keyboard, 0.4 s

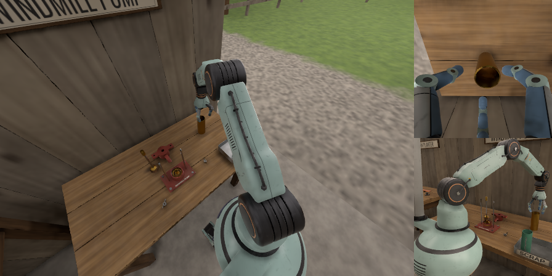R -31 632 676, 1 100 0, -99 1 -17, 80, tips 0 -49 147, 41 24 146, -42 24 146. Base. Camera 796, 0 79 61, 100 0 0

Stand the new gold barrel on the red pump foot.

> a6 f9 s2 x7 thumb 0 6 0 index -6 -3 0 middle 5 -3 0
